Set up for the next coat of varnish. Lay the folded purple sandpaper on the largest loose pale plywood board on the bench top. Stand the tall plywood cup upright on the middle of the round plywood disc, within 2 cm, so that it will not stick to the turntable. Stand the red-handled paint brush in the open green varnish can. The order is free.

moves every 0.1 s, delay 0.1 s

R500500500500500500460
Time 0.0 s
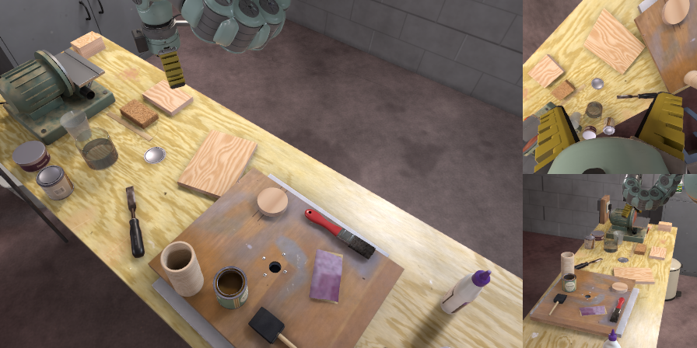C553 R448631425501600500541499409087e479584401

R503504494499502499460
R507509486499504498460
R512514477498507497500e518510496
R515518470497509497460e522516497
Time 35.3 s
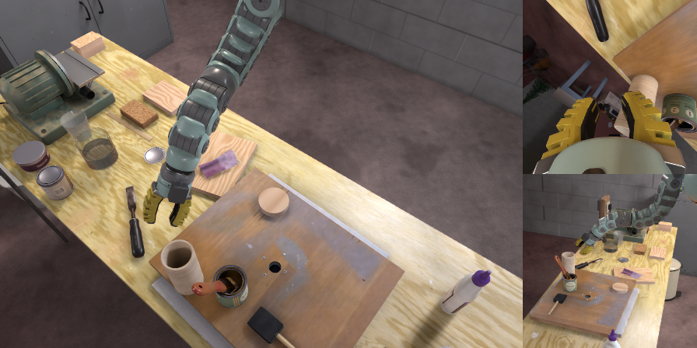C553 R447670351465579450588546510033e481623415

R505485479489518483500
R505485480488518483500
R505486483489518483500
R506489486491516484500
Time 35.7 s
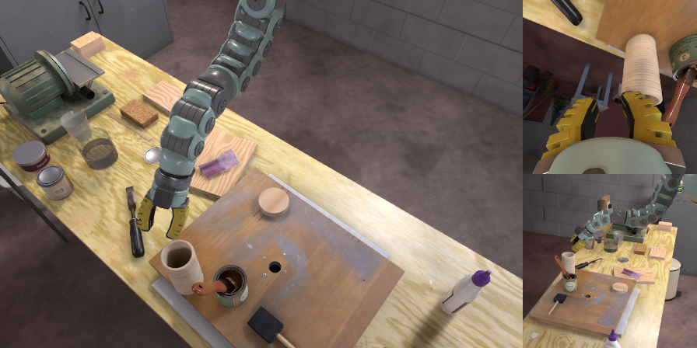C553 R449663342470578445595521478033e482621407

R505490488492513487500
R503493492494510490500
R502495494496507493500
R501498497
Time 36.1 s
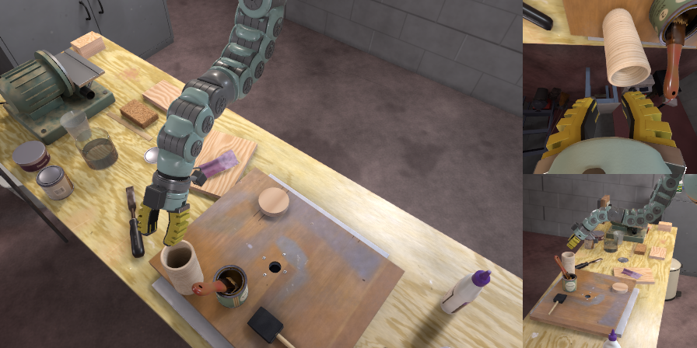C553 R451658337474577442590498457033e483619403

R501500499499501499500
hold
hold
R500505498
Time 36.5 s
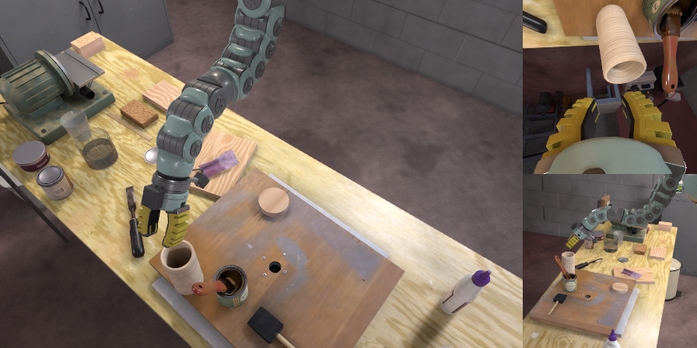C553 R451658336475577441589494454033e484619403

R500512496
R500518495500499500500
R500521497
R499520499
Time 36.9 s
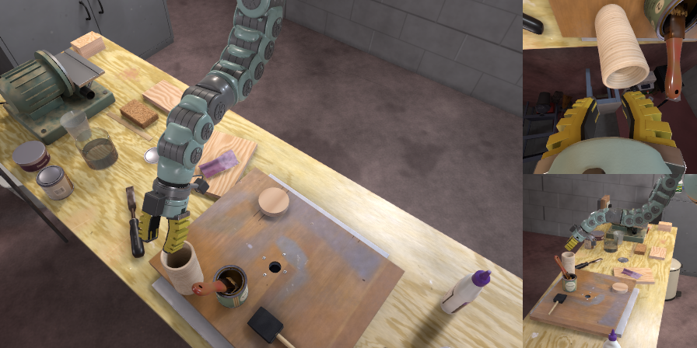C553 R451663334475577441589494455033e483620401

R500517499
R499511499
R500508500
R500504500
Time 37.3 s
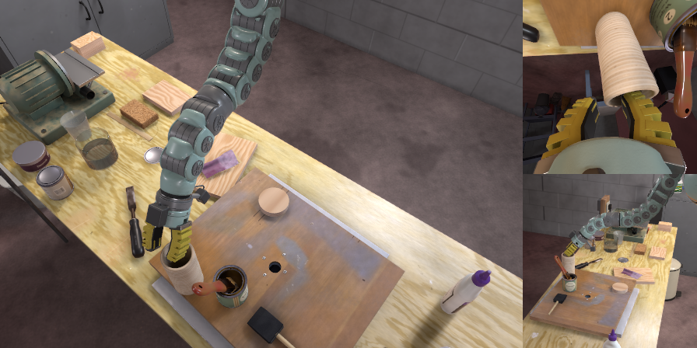C553 R451670334475577441589494455033e482621400

hold
hold
hold
R500500501500500500467
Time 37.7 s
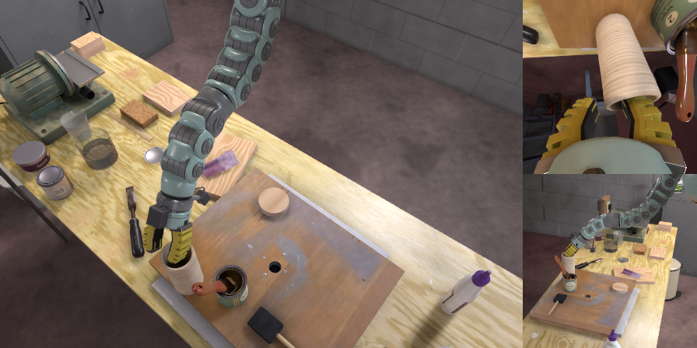C553 R451671334475577441589494455033e482621400

hold
hold
hold
R500500499
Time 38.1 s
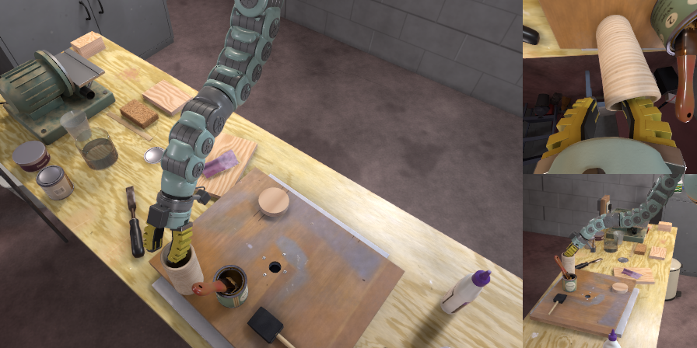C553 R451671334475577441589494455031e482621400

hold
hold
hold
hold
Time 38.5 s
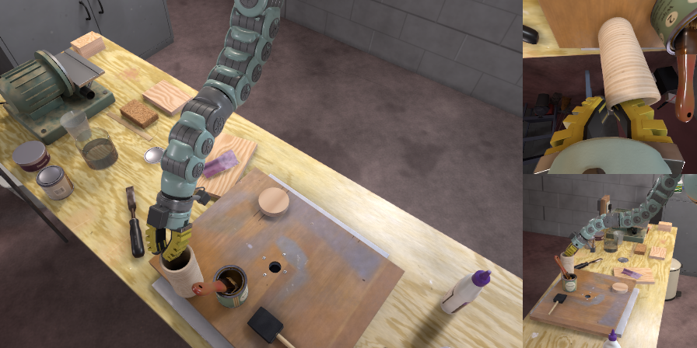C553 R451671334475577441589494455006e482621400

hold
R501500500
R501496500
R501491500
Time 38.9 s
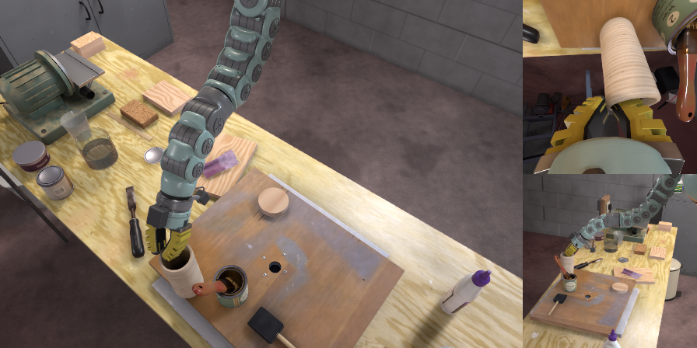C553 R451671334475577441589495455005e482621400

R499483499
R499479499
R499481499
R499485499
